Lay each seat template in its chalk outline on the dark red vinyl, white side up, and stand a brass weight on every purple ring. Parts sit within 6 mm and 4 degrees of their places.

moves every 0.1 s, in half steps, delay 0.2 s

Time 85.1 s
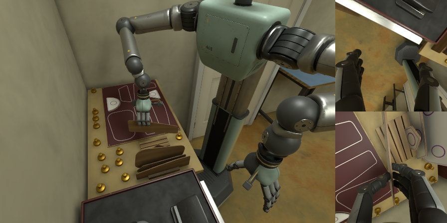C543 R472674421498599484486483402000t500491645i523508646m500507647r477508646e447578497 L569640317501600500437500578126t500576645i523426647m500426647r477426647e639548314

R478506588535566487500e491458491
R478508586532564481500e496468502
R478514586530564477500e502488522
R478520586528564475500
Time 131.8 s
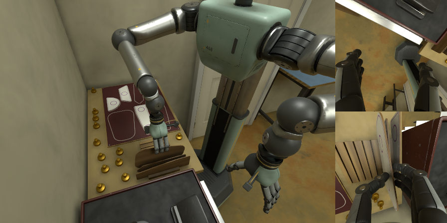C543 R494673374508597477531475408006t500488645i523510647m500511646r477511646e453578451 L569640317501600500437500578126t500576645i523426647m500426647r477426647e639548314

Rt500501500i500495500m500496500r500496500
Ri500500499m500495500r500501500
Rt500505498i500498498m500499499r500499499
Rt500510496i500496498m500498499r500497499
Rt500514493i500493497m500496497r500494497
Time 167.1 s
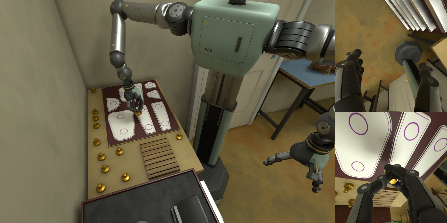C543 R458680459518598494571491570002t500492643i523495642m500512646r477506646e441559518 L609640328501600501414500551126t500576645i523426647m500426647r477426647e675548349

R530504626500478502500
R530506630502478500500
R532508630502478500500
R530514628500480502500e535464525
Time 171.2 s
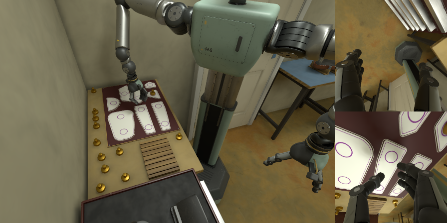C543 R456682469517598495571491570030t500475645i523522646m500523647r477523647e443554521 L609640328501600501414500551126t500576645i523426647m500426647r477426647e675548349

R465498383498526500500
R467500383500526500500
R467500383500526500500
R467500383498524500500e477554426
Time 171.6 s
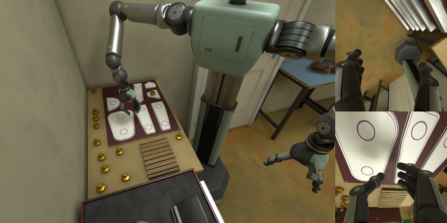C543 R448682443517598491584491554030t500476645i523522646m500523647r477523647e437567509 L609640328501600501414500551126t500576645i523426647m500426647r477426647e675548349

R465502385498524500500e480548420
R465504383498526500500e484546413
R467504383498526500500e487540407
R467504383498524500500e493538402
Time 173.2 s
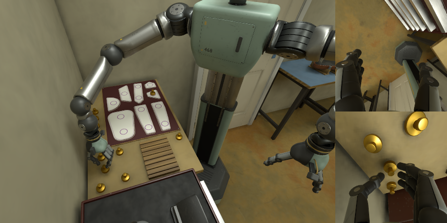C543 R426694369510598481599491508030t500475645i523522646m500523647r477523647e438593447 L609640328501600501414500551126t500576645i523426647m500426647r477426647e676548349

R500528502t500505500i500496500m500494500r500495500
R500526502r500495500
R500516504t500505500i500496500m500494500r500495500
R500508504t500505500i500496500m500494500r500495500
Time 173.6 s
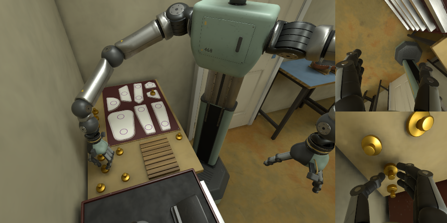C543 R426698369510598482599491508022t500479645i523519646m500518647r477519647e440595446 L609640328501600501414500551126t500576645i523426647m500426647r477426647e676548349

Rt500505500i500496500m500494500r500495500
Rt500505500i500496500m500494500r500495500
Rt500505500i500496500m500500499r500495500
Rt500505500i500496500r500494500
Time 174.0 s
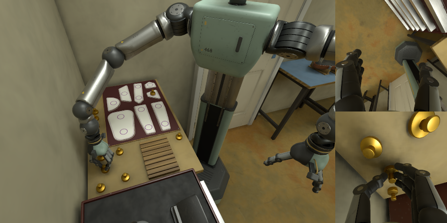C543 R426700369510598481599491508011t500484645i523515646m500513647r477513647e440595446 L609640328501600501414500551126t500576645i523426647m500426647r477426647e676548349

Rt500499500i500496500r500494500
Rt500499500i500496500r500494500
Ri500496500
Ri500495500
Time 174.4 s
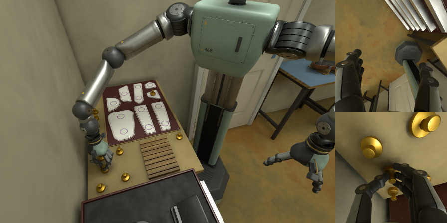C543 R426700369510598481599491508011t500486645i523510646m500514646r477507647e440595446 L609640328501600501414500551126t500576645i523426647m500426647r477426647e676548349

Ri500495500
Rt500503499i500499500r500497499
Rt500508497i500498499m500497499r500495498
Rt500510496i500498498m500496499r500494497
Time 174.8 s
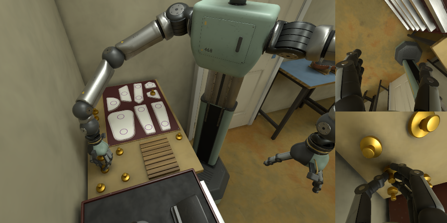C543 R426700369510598481599491508011t500486645i523506647m500514646r477505647e440595446 L609640328501600501414500551126t500576645i523426647m500426647r477426647e676548349

Rt500508497
R502494502t500508497i500498499m500494499r500495498
R502490502t500510496i500498499m500493498r500494498
R500480502i500497499m500492497
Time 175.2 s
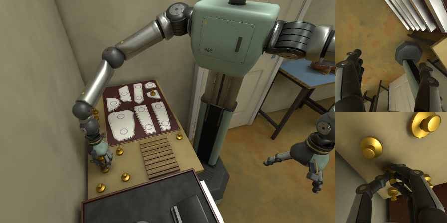C543 R426700369510598482599491508007t500489644i523504645m500514646r477503646e440595446 L609640328501600501414500551126t500576645i523426647m500426647r477426647e676548349

R503470506t500510496m500492497r500494498
R514456525500496500500t500511495i500498499m500491496r500493497
R529448547500490500500
R545454572500480500500t500512494i500498499m500490496r500492496
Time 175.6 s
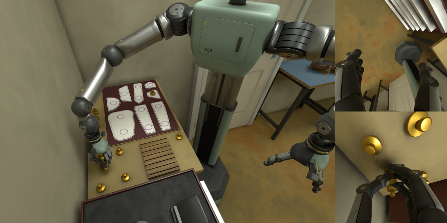C543 R427694371510598482599491509005t500490644i523501644m500513646r477502646e437593450 L609640328501600501414500551126t500576645i523426647m500426647r477426647e676548349

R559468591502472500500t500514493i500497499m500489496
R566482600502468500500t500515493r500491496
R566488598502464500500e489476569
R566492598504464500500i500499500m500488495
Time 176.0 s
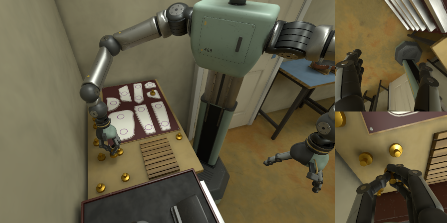C543 R439687389513598484596492527004t500491644i523499643m500513646r477502646e433588468 L609640328501600501414500551126t500576645i523426647m500426647r477426647e676548349

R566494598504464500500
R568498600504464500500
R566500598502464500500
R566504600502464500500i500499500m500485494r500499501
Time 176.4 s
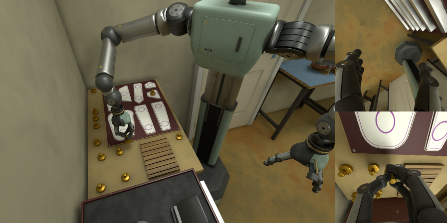C543 R453686410515598491585491552000t500495642i523498643m500513646r477496643e432583483 L609640328501600501414500551126t500576645i523426647m500426647r477426647e675548349

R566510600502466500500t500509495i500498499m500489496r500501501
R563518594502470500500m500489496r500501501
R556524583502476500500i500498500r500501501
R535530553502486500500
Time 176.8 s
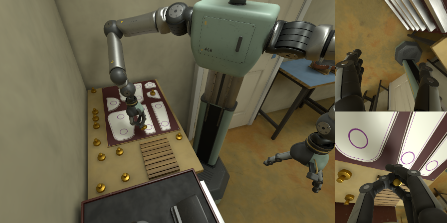C543 R467688431517599496569491571000t500501640i523496642m500513647r477489640e433580494 L609640328501600501414500551126t500576645i523426647m500426647r477426647e675548349

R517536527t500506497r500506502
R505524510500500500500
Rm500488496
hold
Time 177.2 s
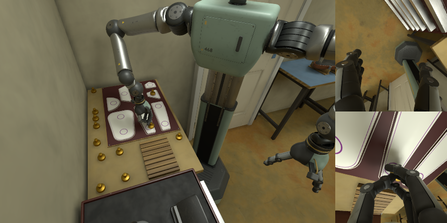C543 R472695438517599498565490576000t500502639i523495643m500512647r477493642e434582496 L609640328501600501414500551126t500576645i523426647m500426647r477426647e675548349

hold
R502494502t500504498m500488495r500501500
R500488502t500495501i500508502m500495497r500509502
R500482502t500481505i500519504m500505499r500519504
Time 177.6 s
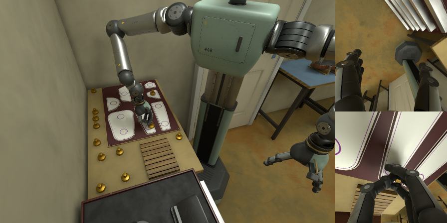C543 R472694439517599498565490576000t500502639i523495642m500512647r477495642e434581497 L609640328501600501414500551126t500576645i523426647m500426647r477426647e675548349

R502478504t500475505i500520503m500511500r500524504
R513480505498500498500t500478504i500519502r500520502
R521484508496500496500i500513501
R523488510493500495500t500494501m500502500
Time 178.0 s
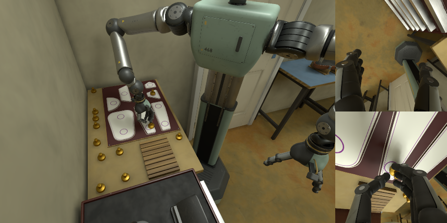C543 R473690439517598498565491576021t500482644i523515646m500520647r477517646e434579498 L609640328501600501414500551126t500576645i523426647m500426647r477426647e675548349

R519492510495500494500
R513500507i500501500
R504508504
R502512502
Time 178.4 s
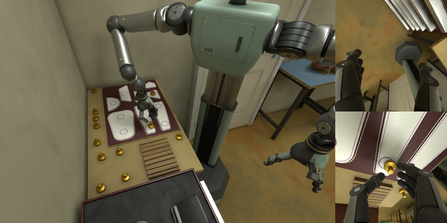C543 R477689440520598495564491576029t500476645i523522647m500522647r477522646e435578501 L609640328501600501414500551126t500576645i523426647m500426647r477426647e675548349

R502510502498500500500
hold
hold
hold
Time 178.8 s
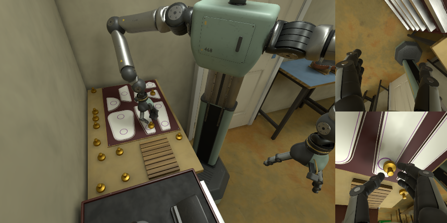C543 R477691440520598494564491576029t500476645i523522647m500522647r477522646e435578501 L609640328501600501414500551126t500576645i523426647m500426647r477426647e675548349

hold
R500514498t500502500i500498500m500497500r500499500
R498528496t500505500i500495500m500494500r500496500
R498528498i500495500
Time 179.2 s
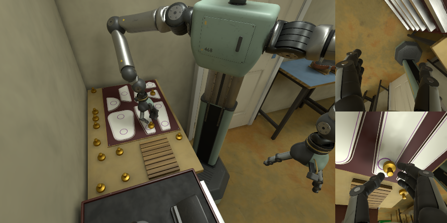C543 R477692440520598494564491576028t500476645i523522647m500522647r477522646e435579500 L609640328501600501414500551126t500576645i523426647m500426647r477426647e675548349

R498518502t500505500i500495500m500494499r500496500
Rt500505500i500495500m500494499r500495500
R502500502t500505500i500495500m500494500
Rt500505500i500495500r500495500
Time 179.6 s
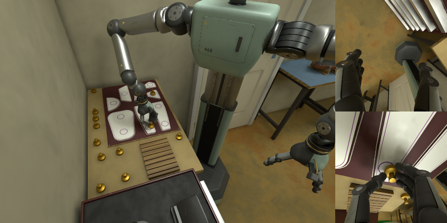C543 R476697440520598494564491576015t500482645i523516647m500515646r477518646e435581499 L609640328501600501414500551126t500576645i523426647m500426647r477426647e675548349

Rt500505500i500495500m500501500r500495500
Rt500505500i500495500r500495500
Rt500499500i500495500r500495500
Rt500499500i500495500r500495500
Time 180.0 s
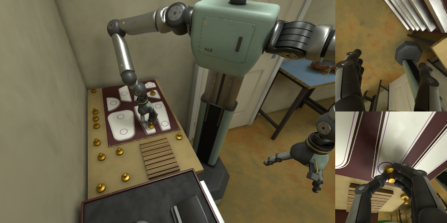C543 R476697440520598494564491576010t500487645i523510647m500514647r477512646e435582499 L609640328501600501414500551126t500576645i523426647m500426647r477426647e675548349

Ri500495500r500495500
Rr500495500
Rt500508497i500497498m500496498r500497498
Rt500514494i500495497m500492497r500495497
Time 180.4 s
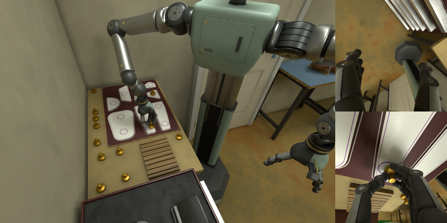C543 R477697440520598494564491576011t500486645i523505647m500515647r477507647e435582499 L609640328501600501414500551126t500576645i523426647m500426647r477426647e675548349

Rt500510496i500497498m500495498r500498498
Rt500509496i500498499m500494498r500496498
Rt500509496i500498499m500492498r500495498
R500496502t500510496r500494498
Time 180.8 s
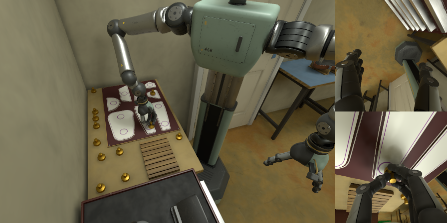C543 R476697440520598494564491576006t500490644i523501645m500514646r477506646e435582499 L609640328501600501414500551126t500576645i523426647m500426647r477426647e675548349

R500492502
R502482500i500499500m500491497
R500474500500500502500t500510496i500499500
R486476497505500506500i500498500m500490497
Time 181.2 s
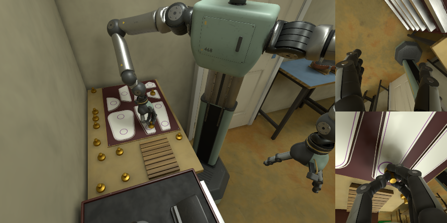C543 R476695440520598494564491576005t500491644i523500644m500514647r477505646e435581499 L609640328501600501414500551126t500576645i523426647m500426647r477426647e675548349

R473484495507500507500t500511495i500498499m500489496r500494497
R477500494505500506500t500513494i500498499m500488496r500493497
R490516499t500514493i500497499m500487495r500492497
R498516502502500500500
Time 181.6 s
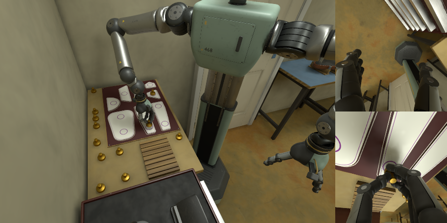C543 R472692439516599497565492576004t500491644i523498643m500513647r477505646e434580498 L609640328501600501414500551126t500576645i523426647m500426647r477426647e675548349

Rt500515492i500498499m500486494r500492496
hold
hold
R500504502t500507497m500493498r500496499
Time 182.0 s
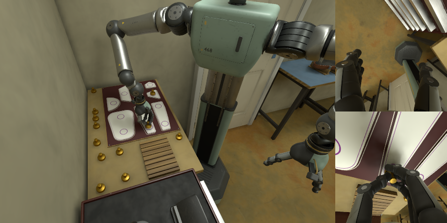C543 R472695439516599498565491576004t500492644i523495642m500513647r477504645e434582497 L609640328501600501414500551126t500576645i523426647m500426647r477426647e675548349

R500510502t500499500m500500501r500500501
R500510502i500501500m500501500r500501500
R500506500i500502501
Rt500500499m500501499r500501499
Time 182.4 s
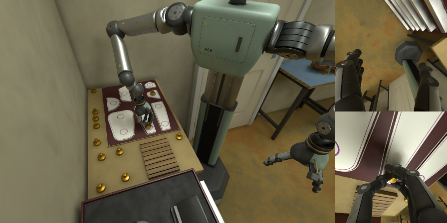C543 R472696439516599498565491575007t500490644i523495642m500515648r477505646e435583496 L609640328501600501414500551126t500576645i523426647m500426647r477426647e675548349

Rt500499500i500503501r500502500
Rt500495500i500506500m500504499r500506500
R500496502t500489500i500516502m500508499r500514500
R502470502t500486501i500519503m500512500r500519501
R499446494t500490501i500519503m500508500r500515501
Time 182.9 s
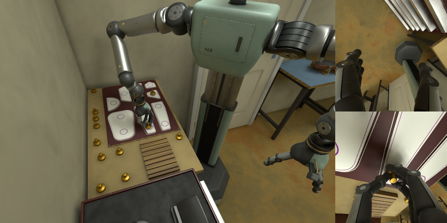C543 R472697439516599498565491576013t500487644i523500643m500518647r477508645e435583496 L609640328501600501414500551126t500576645i523426647m500426647r477426647e675548349

R490448455m500503500r500506501
R477464410m500498500
R471480382498500498500m500497500r500499500e490530413
R470490376498500496500m500497500r500499500e493528404
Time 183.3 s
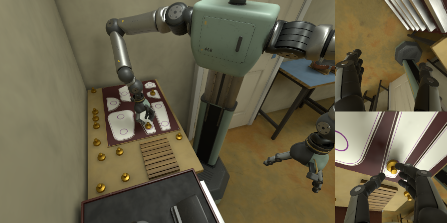C543 R470687432516599498565491575032t500477645i523520646m500527646r477524646e433582491 L609640328501600500414500551126t500576645i523426647m500426647r477426647e675548349

R470494376i500501500m500498500r500499500
R470496376498500498500
R471498380m500499500
R471500380498500498500
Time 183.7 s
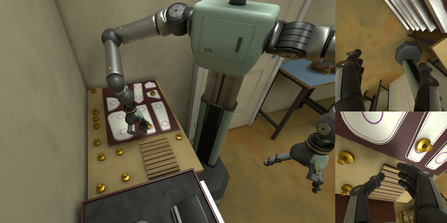C543 R463686404519598497565490575030t500476645i523522646m500523646r477523646e433588470 L609640327501600501414500551126t500576645i523426647m500426647r477426647e675548349

R470504376
R470508376498500500500
R471514382496500500500
R472520392
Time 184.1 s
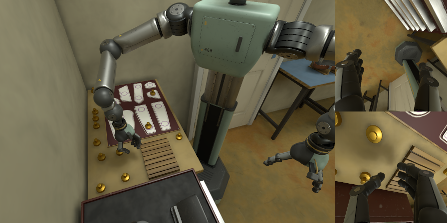C543 R457686378521598496565490576029t500476645i523522646m500523646r477523646e438592446 L609640328501600501414500551126t500576645i523426647m500426647r477426647e676548349

R479528430
R489532467
R493522495
R498508502
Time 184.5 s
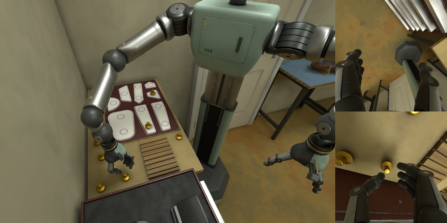C543 R452692358521598495564490576029t500476645i523522646m500523646r477523646e447593429 L609641327501600501414500551126t500576645i523426647m500426647r477426647e676548349

hold
hold
hold
hold
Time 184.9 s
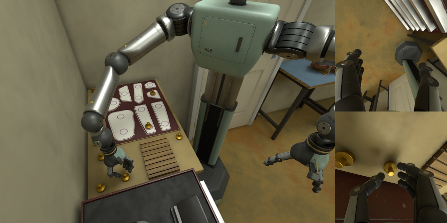C543 R452694357521598494565491576029t500476645i523522646m500523646r477523646e448594428 L609640328501600501414500551126t500576645i523426647m500426647r477426647e676548349

R498498504
R499498506
hold
hold
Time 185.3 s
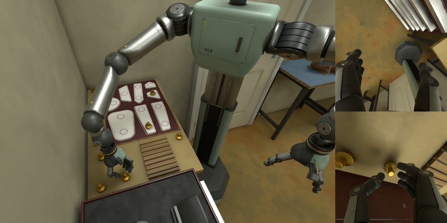C543 R452694357520598494565491576029t500476645i523522646m500523646r477523646e448594428 L609640328501600501414500551126t500576645i523426647m500426647r477426647e676548349

hold
R500512502500500498500t500502500i500499500m500499500r500499500
R500526500t500505500i500496500m500496500r500495500
R500526502t500505500m500496500
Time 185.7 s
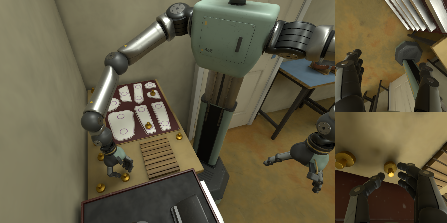C543 R452694358521598494565491576029t500476645i523522646m500523646r477523646e448594428 L609640328501600501414500551126t500576645i523426647m500426647r477426647e676548349

R500516500t500505500i500496500m500496500r500495500
Rt500505500i500496500m500496500r500495500
R500500504t500505500i500496500m500496500r500495500
Rt500505500i500496500m500496500r500495500
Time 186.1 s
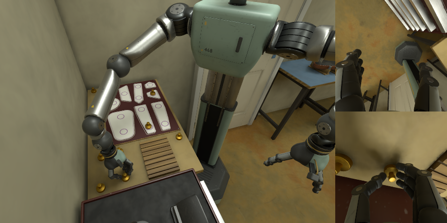C543 R452699357521598494565490576020t500481645i523518646m500518646r477517647e450596426 L609640328501600501414500551126t500576645i523426647m500426647r477426647e676548349

Rt500505500i500496500m500496500r500495500
Rt500505500i500496500m500496500r500495500
Rt500505500i500496500m500495500r500495500
Rt500501500i500496500m500501500r500495500
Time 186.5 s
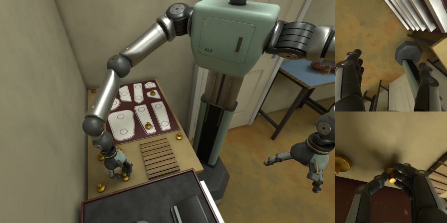C543 R452699357521598494565490576010t500487645i523513646m500514647r477512647e450596426 L609640328501600501414500551126t500576645i523426647m500426647r477426647e676548349

Rt500499500i500496500m500501500r500495500
Ri500495500r500500499
Ri500495500r500501499
Rt500502499i500501500m500499499r500498499
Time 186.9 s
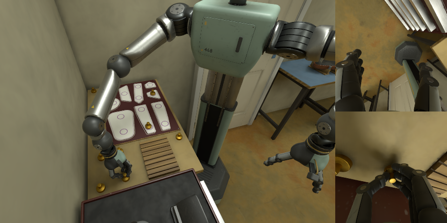C543 R452699357521598494565490576009t500487645i523509646m500514647r477508647e450596426 L609640328501600501414500551126t500576645i523426647m500426647r477426647e676548349

Rt500508497i500499499m500496499r500494499
Rt500510496i500498498m500495498r500493498
Rt500511495i500496498m500494498r500493497
R500496504t500511495m500492497r500493497
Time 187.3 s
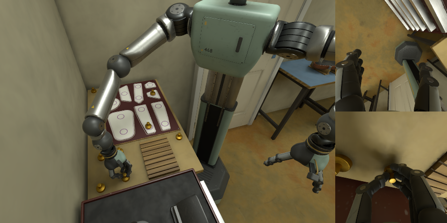C543 R452699357521598494565490576007t500489645i523507646m500514647r477507647e450596426 L609640328501600501414500551126t500576645i523426647m500426647r477426647e676548349

R502490504t500511495i500497499r500493497
R500480502r500493497
R501470506m500491497
R507456531500498500500
